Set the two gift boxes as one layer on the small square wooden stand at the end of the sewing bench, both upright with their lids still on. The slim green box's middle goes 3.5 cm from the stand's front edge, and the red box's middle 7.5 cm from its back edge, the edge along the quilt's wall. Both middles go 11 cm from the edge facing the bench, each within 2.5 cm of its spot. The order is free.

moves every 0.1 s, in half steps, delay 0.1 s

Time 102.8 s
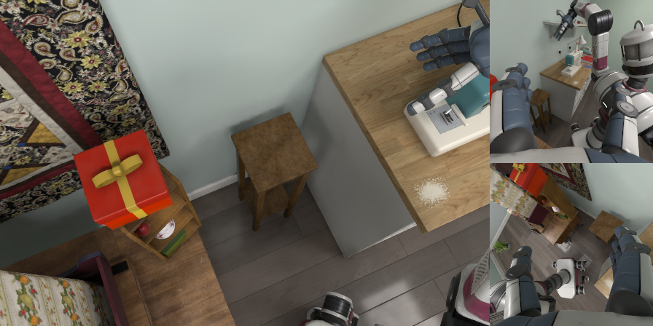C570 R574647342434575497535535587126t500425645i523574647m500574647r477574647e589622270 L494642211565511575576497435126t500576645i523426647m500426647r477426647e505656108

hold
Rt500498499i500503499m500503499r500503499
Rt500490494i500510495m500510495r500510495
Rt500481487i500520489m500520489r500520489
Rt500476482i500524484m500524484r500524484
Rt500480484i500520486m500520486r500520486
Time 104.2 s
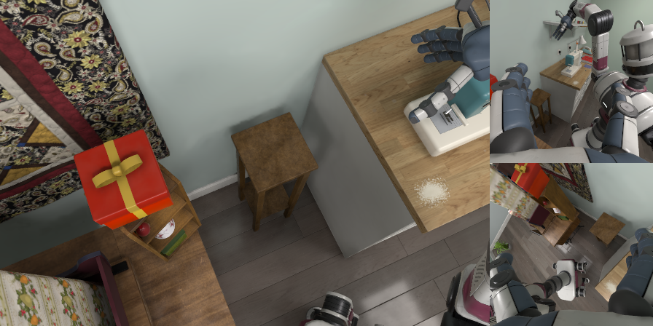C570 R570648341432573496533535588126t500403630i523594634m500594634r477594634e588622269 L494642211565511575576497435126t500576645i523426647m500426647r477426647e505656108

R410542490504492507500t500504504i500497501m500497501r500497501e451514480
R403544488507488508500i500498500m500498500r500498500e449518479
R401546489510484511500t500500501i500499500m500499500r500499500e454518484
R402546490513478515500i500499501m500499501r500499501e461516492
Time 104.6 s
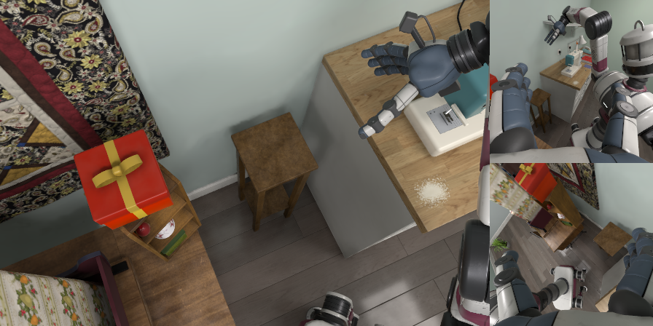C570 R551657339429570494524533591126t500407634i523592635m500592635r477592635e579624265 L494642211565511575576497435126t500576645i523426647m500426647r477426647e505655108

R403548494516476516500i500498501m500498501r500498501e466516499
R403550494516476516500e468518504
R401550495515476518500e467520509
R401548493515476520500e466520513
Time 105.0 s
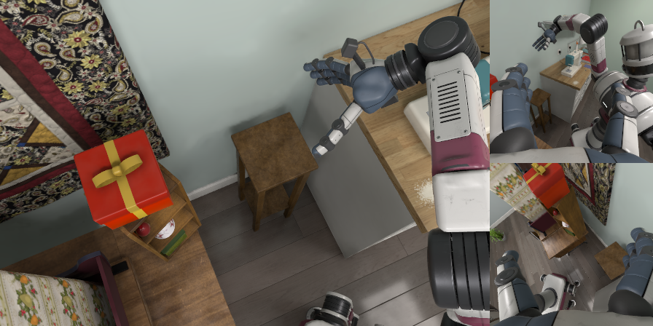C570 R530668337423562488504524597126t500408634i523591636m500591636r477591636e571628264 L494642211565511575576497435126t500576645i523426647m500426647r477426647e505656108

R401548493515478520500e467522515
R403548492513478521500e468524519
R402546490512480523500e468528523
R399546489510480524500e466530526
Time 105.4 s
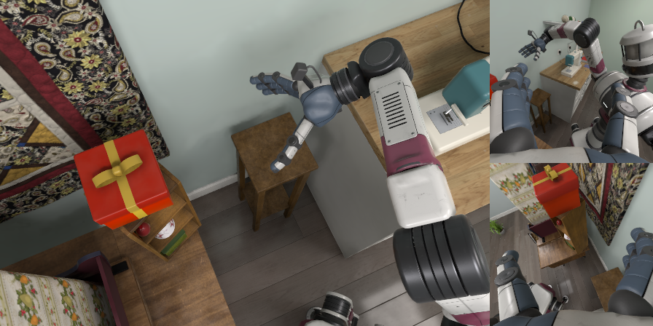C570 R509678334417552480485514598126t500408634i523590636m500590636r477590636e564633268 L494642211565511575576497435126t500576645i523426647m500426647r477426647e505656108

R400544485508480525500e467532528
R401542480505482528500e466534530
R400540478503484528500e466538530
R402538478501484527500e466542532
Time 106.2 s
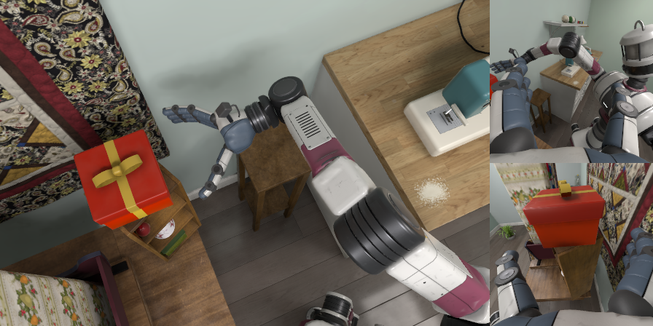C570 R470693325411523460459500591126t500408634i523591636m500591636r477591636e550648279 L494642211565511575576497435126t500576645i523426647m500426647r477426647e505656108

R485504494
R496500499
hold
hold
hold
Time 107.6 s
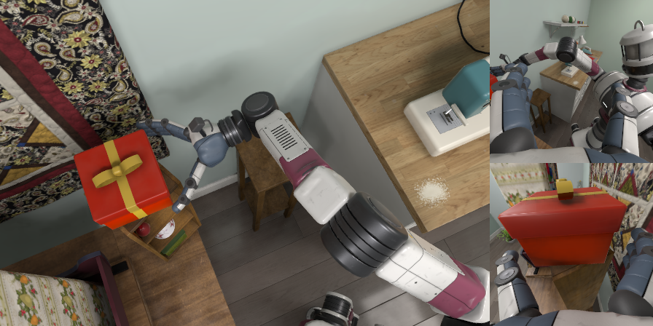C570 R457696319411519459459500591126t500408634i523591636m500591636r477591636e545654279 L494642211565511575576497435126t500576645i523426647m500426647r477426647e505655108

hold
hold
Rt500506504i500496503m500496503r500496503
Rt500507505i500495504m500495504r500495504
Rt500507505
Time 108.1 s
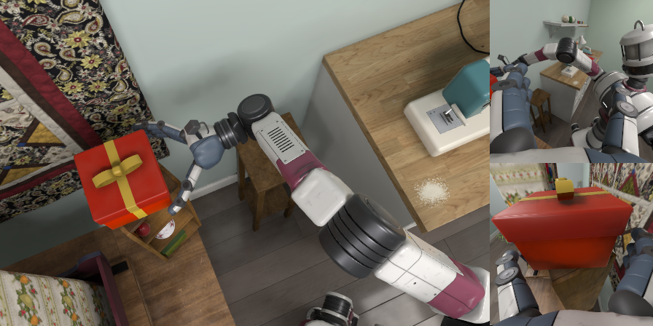C570 R456696319411519459459500591126t500408635i523590636m500590636r477590636e545654279 L494642211565511575576497435126t500576645i523426647m500426647r477426647e505655108

Rt500506504i500495504m500495504r500495504
Rt500506504i500494504m500494504r500494504
Rt500506504i500494504m500494504r500494504
Rt500505503i500493504m500493504r500493504
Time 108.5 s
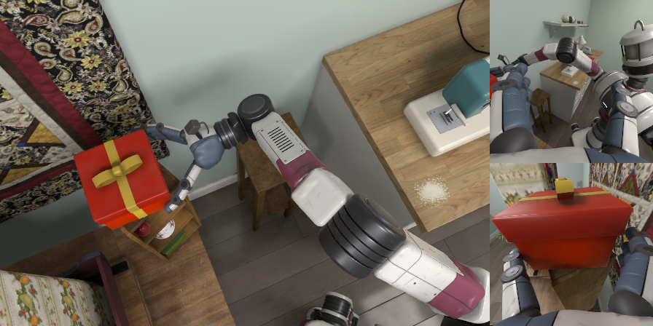C570 R456696319411519459459500591126t500416640i523584641m500584641r477584641e545654279 L494642211565511575576497435126t500576645i523426647m500426647r477426647e505656108

Rt500500499i500494503m500494503r500494503
Rt500499499i500494503m500494503r500494503
Ri500495502m500495502r500495502
Rt500498499i500496502m500496502r500496502
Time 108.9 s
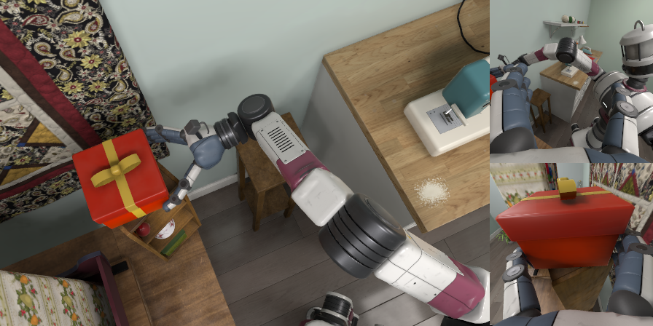C570 R456696319411519459459500591126t500419641i523577645m500577645r477577645e545654279 L494642211565511575576497435126t500576645i523426647m500426647r477426647e505656108

Ri500496501m500496501r500496501
Ri500494500m500494500r500494500
Ri500495500m500495500r500495500
Ri500495500m500495500r500495500
Ri500495500m500495500r500495500
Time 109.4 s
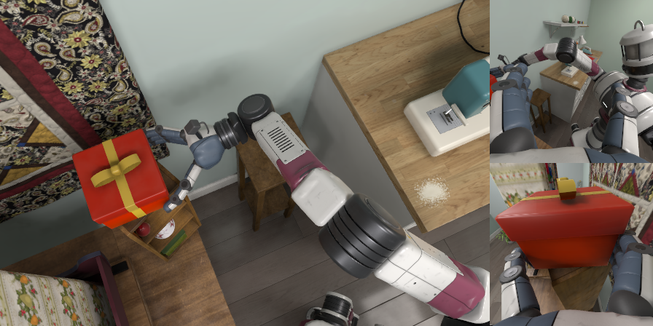C570 R456696319411519460459500591126t500417640i523569647m500569647r477569647e545654279 L494642211565511575576497435126t500576645i523426647m500426647r477426647e505656108

Ri500495500m500495500r500495500
Ri500495500m500495500r500495500
Rt500511505i500500501m500500501r500500501
Rt500516507i500499500m500500501r500500501
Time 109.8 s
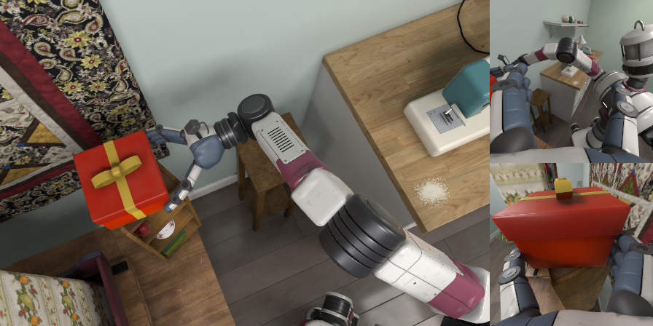C570 R456696319411519460459500591126t500415640i523564647m500564647r477564647e545654279 L494642211565511575576497435126t500576645i523426647m500426647r477426647e505656108

Rt500518508i500497501m500497501r500497501
Ri500493501m500492501r500492501
Ri500491502
R498492501
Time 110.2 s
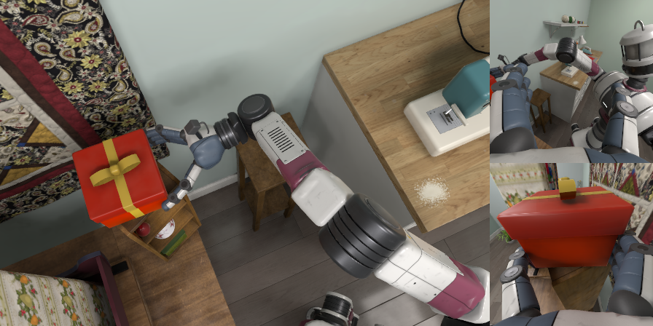C570 R456696319411519459459500591126t500421643i523567646m500567646r477566646e545654279 L494642211565511575576497435126t500576645i523426647m500426647r477426647e505656108

R498482501t500512505e500498494
R500472500
R502468499
R502472499
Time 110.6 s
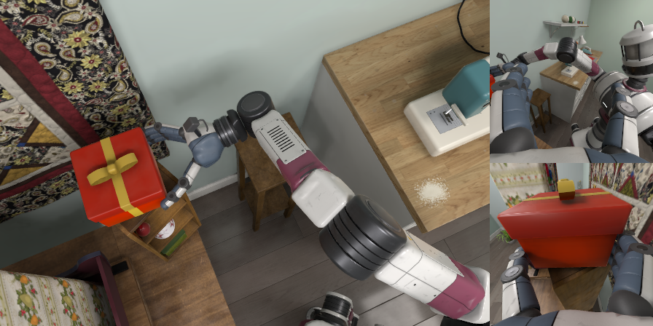C570 R456693319411519460459500591126t500421643i523565646m500565646r477565646e545654278 L494642211565511575576497435126t500576645i523426647m500426647r477426647e505656108

R500482500
R498492501t500511505
hold
hold
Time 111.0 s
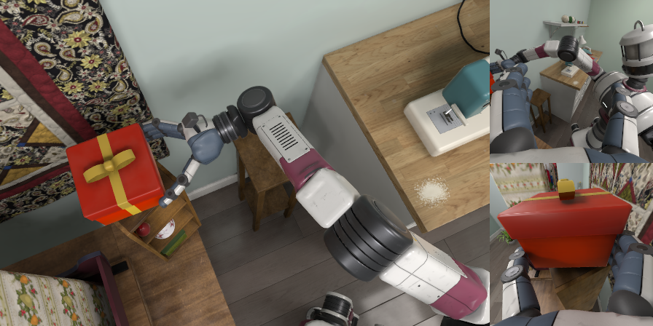C570 R456689319411519460459500591126t500420643i523565646m500565646r477565646e546652277 L494642211565511575576497435126t500576645i523426647m500426647r477426647e505656108

hold
R514498504499500503500
R531500511497502503500
R556500523497504503500
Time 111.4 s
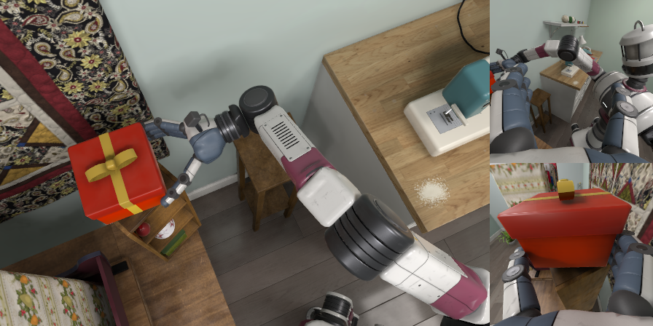C570 R458689319410518460459500591126t500420643i523565647m500565646r477565646e547651278 L494642211565511575576497435126t500576645i523426647m500426647r477426647e505656108

R580500530497506503500e521476508
R596504535497508503500e524476509
R601510536497510505500e528476514
R602522535497512505500e530480520
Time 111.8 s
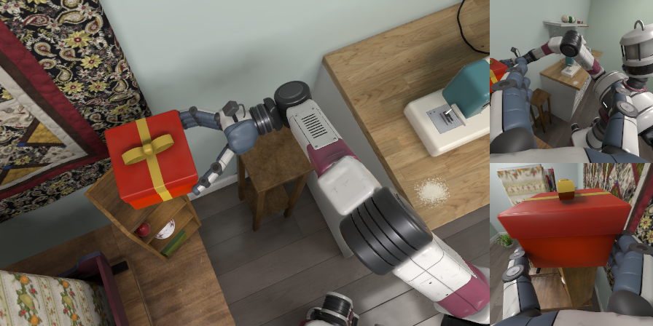C570 R475689326408515464464501593126t500420643i523565647m500565646r477565646e551646279 L494642211565511575576497435126t500576645i523426647m500426647r477426647e505655108

R602532534497514505500e527484523
R596548529499518504500e518492522
R589562525501522502500e509502522
R574580520501526502500e499512522
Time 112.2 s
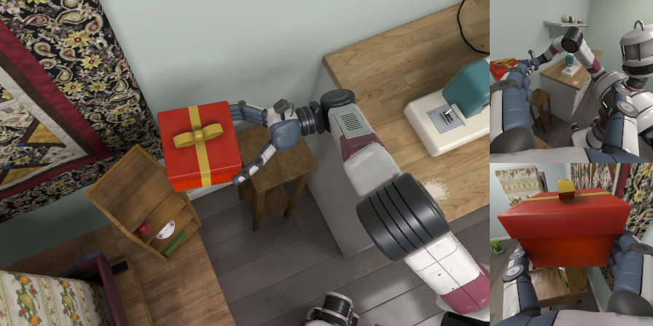C570 R496697333404511476476501597126t500420643i523565647m500565646r477565646e557643283 L495642211565511575576497435126t500576645i523426647m500426647r477426647e505655108

R558592516503530501500e489524525
R545600515502534499500e482532527
R537606517499536498500e477542533
R532606519497538499500e477552537
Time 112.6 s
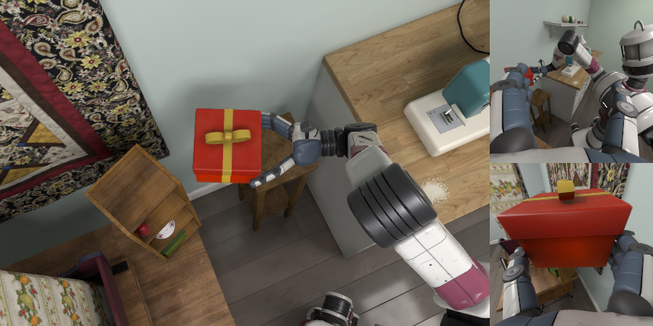C570 R507717338401511500499500600126t500420643i523565647m500565646r477565646e555647288 L494642211565511575576497435126t500576645i523426647m500426647r477426647e505656108

R527608523498538501500e490550552
R523606526498538501500e502550565
R525606530497538499500e514554573
R523604530496538499500e530558585
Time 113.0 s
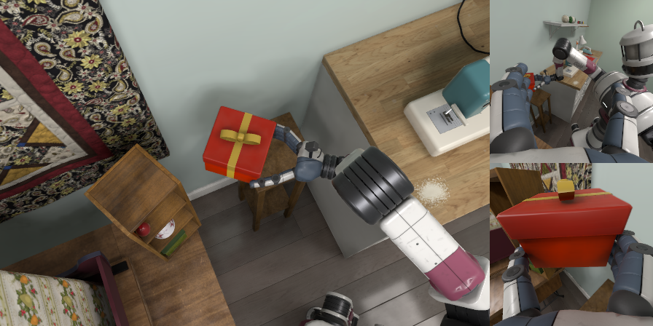C570 R513739344404511527528501596126t500420643i523565647m500565646r477565646e552658299 L494642211565511575576497435126t500576645i523426647m500426647r477426647e505656108

R520604534496538499500e549566596
R520602535496538501500e560574598
R523602537497536499500e561590589
R524598540497534499500e564596578 Le498500501
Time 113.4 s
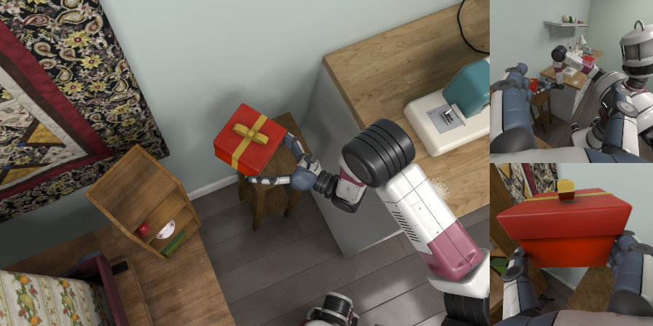C570 R518762352416511553554504584126t500420643i523565647m500565646r477565646e561673319 L494642211565511575576497435126t500576645i523426647m500426647r477426647e505656108

R525596542497534499500e564600565
R527596544497534499500e574608558
R527596544499532496500e583614548
R529590543501530496500e587616534
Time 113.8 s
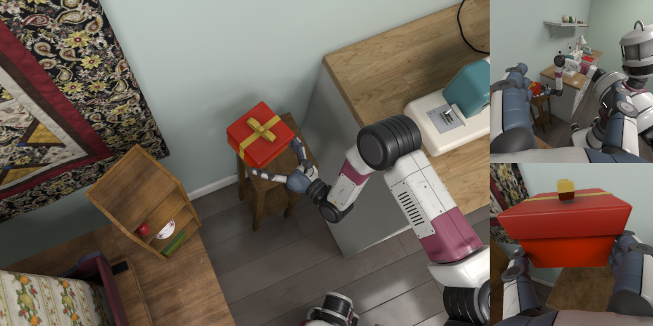C570 R523783361432513573574504568126t500420643i523565647m500565646r477565646e575695334 L494642211565511575576497435126t500576645i523426647m500426647r477426647e505656108

R527584537499528496500e575610517
R520574529498524494500e561598505
R511564520496520495500e545586496
R505546509497516499500e531566492
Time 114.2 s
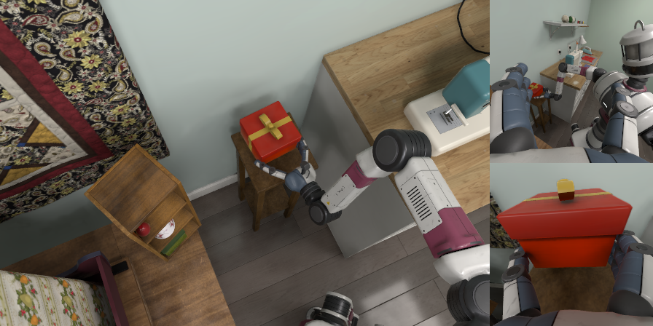C570 R529800370450516585586501551126t500420643i523565647m500565646r477565646e590719338 L494642211565511575576497435126t500576645i523426647m500426647r477426647e505656108

R501528502498510501500e518544492
R499514498e509522495
R499504498500500500500e504506499
hold
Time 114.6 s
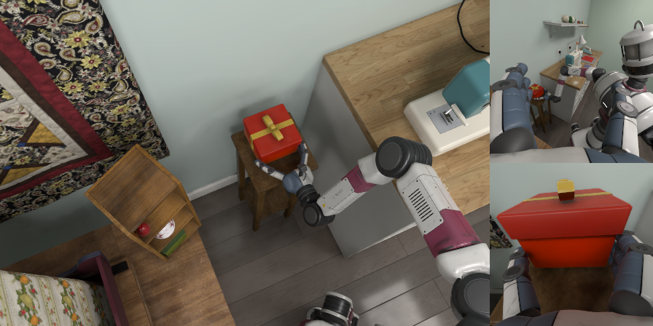C570 R529805371456517588589501545126t500420643i523565647m500565646r477565646e595729337 L494642211565511575576497435126t500576645i523426647m500426647r477426647e505656108

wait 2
R500504500
R500508500
R499512498
R499512498
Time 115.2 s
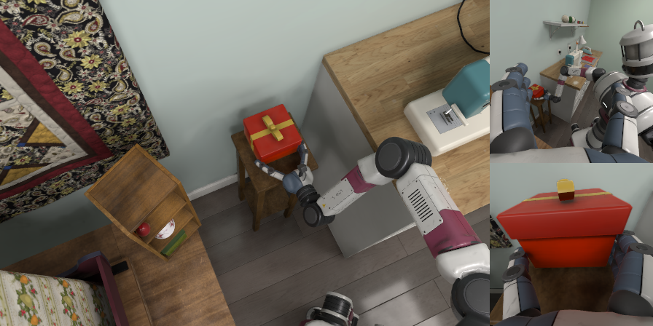C570 R529806370455517588589501545126t500420643i523565647m500565646r477565646e595729337 L494642211565511575576497435126t500576645i523426647m500426647r477426647e505656108

R500512500
R500512500
R500500500
hold
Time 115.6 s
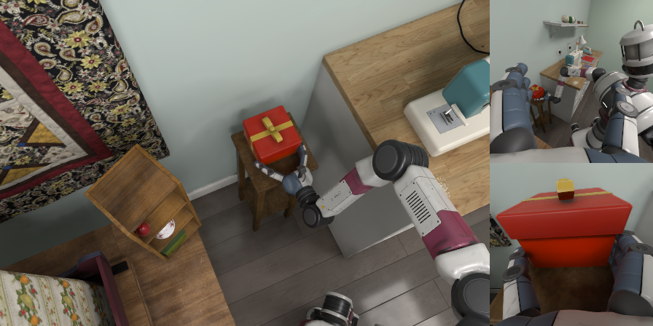C570 R529808370455516588589501545126t500420643i523565647m500565646r477565646e593731336 L494642211565511575576497435126t500576645i523426647m500426647r477426647e505656108

hold
hold
hold
hold
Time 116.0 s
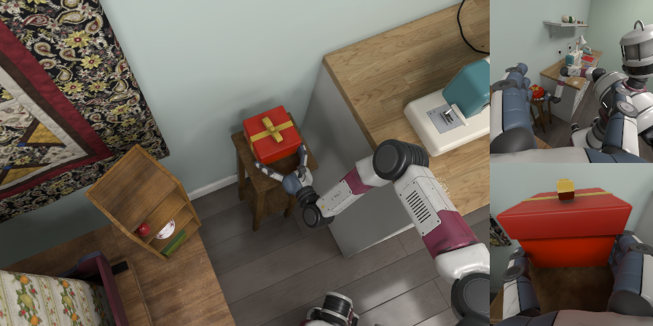C570 R529808370456517588589501545126t500418642i523566647m500566646r477566646e594731336 L494642211565511575576497435126t500576645i523426647m500426647r477426647e505656108

Rt500510504i500494502m500494502r500494502
Rt500504502i500497501m500497501r500497501
Rt500499500i500501500m500501500r500501500
Rt500498499i500502500m500502500r500502500
Rt500498498i500503500m500503500r500503500
Rt500497498i500504500m500504500r500504500
Rt500491494i500514496m500514496r500514496
Rt500489492i500518492m500518492r500518492
Rt500494496
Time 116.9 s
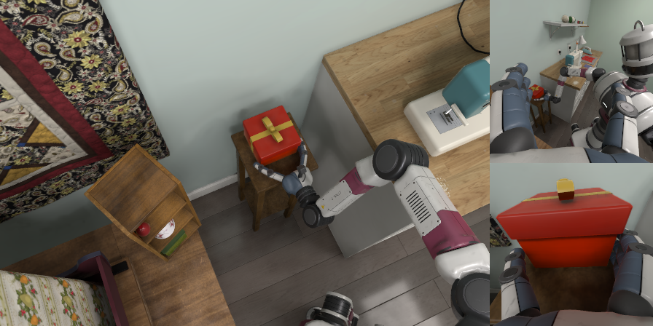C570 R529808370455517588589501545126t500413639i523575645m500575645r477575645e594731336 L494642211565511575576497435126t500576645i523426647m500426647r477426647e505656108

Rt500500499
Ri500503498m500503498r500503498
hold
Rt500501501
R504496492497500499500
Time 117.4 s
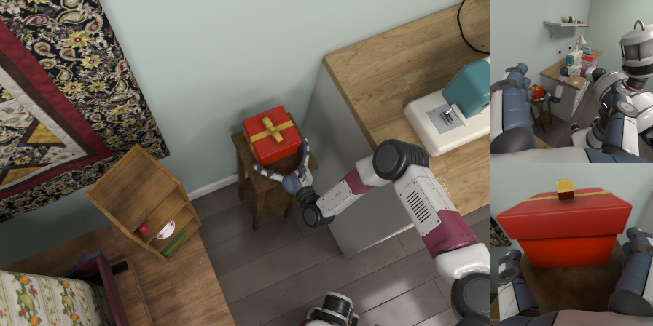C570 R529808370455517588589501545126t500411636i523586639m500586639r477586639e594731336 L494642211565511575576497435126t500576645i523426647m500426647r477426647e505656108

R509494482495500497500e516494505
R516488467492500494500e530492509
R522484453489500493500e541490510
R521484455490500495500e539492508
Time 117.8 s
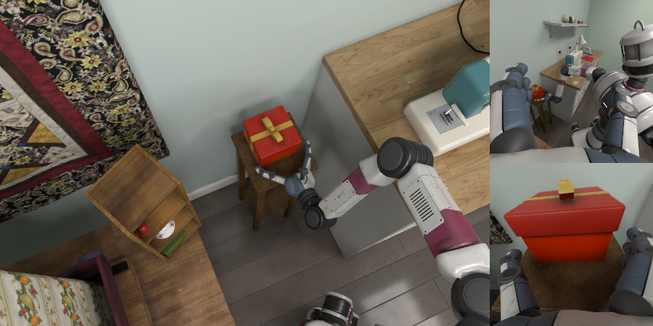C570 R531807366456521587589501545126t500411637i523586639m500586639r477586639e597729337 L494642211565511575576497435126t500576645i523426647m500426647r477426647e505656108

R516490467492500496500e529496505
R509496484e518500503
R503498495
hold
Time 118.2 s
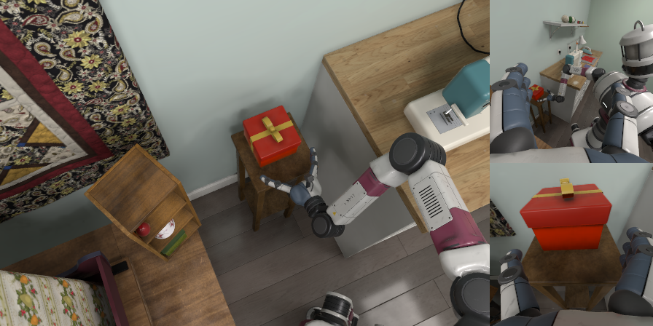C570 R535804359457527586589500545126t500412637i523587639m500586639r477586639e603728338 L494642211565511575576497435126t500576645i523426647m500426647r477426647e505656108

hold
R491498491496500501500t500504503i500497502m500498501r500499501
R479498480494498502500t500513508i500489507m500490507r500490507e501510497
R462496462489498506500t500514507i500488507m500489507r500489507e506524492
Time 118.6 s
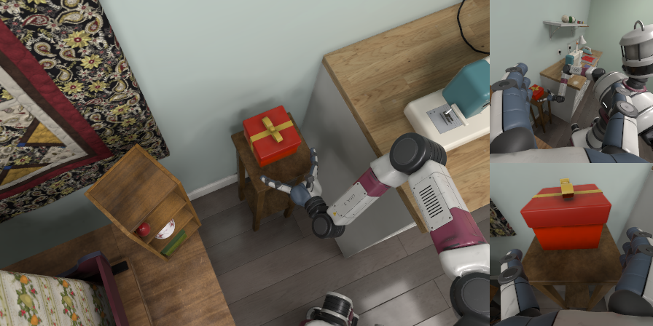C570 R534804358457528586589501545126t500412638i523586639m500586639r477586639e603728338 L494642211565511575576497435126t500576645i523426647m500426647r477426647e505656108

R448494446486498509500t500515505i500488505m500489506r500488506e506538487
R433492432482498510500t500510502i500488502m500487503r500487503e501554478
R422492425480498511500t500504501i500489501m500488502r500489502e497566472
R420492423479498513500t500499501i500487501m500488501r500487501e490574463
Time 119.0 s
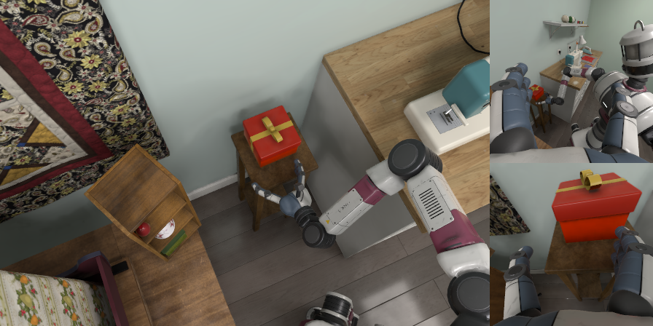C570 R524803347454534582589510545126t500428645i523571646m500573646r477573646e604736336 L494642211565511575576497435126t500576645i523426647m500426647r477426647e505656108

R420492423479500513500t500499500i500487500m500488500r500488500e481576456
R418494424478502516500t500504500i500488500m500489500r500488500e470574449
R418494424478502516500t500511500i500495500m500490500r500490500e460568444
R418496424478502516500t500511500i500495500m500495500r500495500e453562442
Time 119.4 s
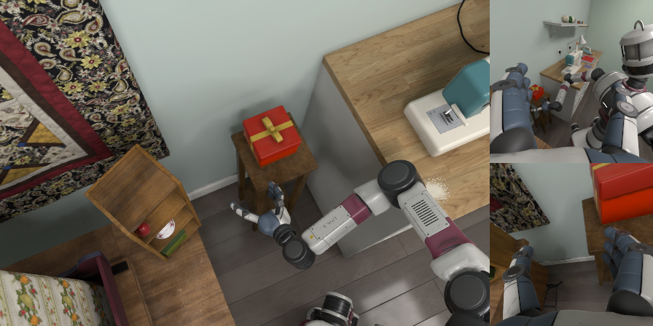C570 R507802331451542576587525542112t500428645i523556646m500558647r477558647e599752326 L494642211565511575576497435126t500576645i523426647m500426647r477426647e505656108

R418496426478504516500t500511500m500496500r500496500e446554438
R418496424477506518500t500510499r500498500e439544438
R418492424477506520500t500502500m500499500e437532439
R417488427480504521500t500503500i500497500m500496500r500497500e436522441
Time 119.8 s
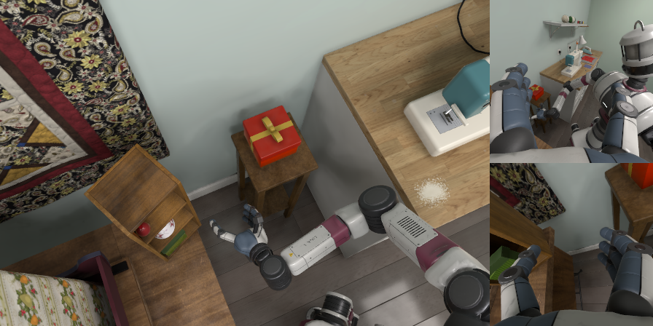C570 R490801315448549570585542533093t500441645i523552646m500552647r477552647e588764313 L494642211565511575576497435126t500576645i523426647m500426647r477426647e505656108

R417484428483502518500t500504500i500499500m500499500r500499500e435512444
R418482432488500515500t500504500i500499500m500499500r500499500e430504443
R418482439494500508500t500507500i500498500m500498500r500498500e431498445
R431486451497498505500t500503500i500501500m500501500r500501500e440492453
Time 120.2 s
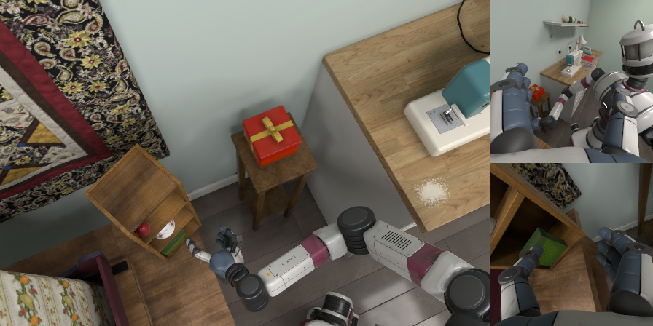C570 R472799299444551565579556524088t500445645i523550646m500550647r477550647e574767300 L494642211565511575576497435126t500576645i523426647m500426647r477426647e505656108

R446492470e454490465
R457496497
R465500520
R470504529
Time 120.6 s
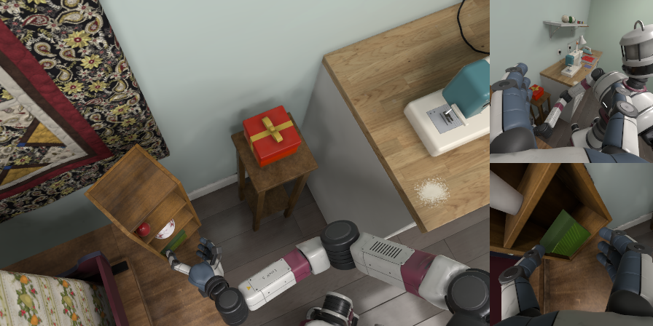C570 R459796292442550564578558524085t500447645i523551646m500551647r477551647e563765292 L494642211565511575576497435126t500576645i523426647m500426647r477426647e505656108

R477504525
R487502513
hold
hold
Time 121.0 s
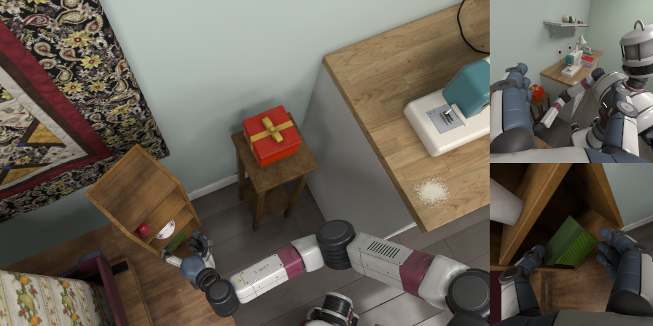C570 R454797297442550564578558524085t500447645i523551646m500551647r477551647e560763292 L494642211565511575576497435126t500576645i523426647m500426647r477426647e505656108

hold
R501504502t500499499
R503508503
R503512503
R501512502
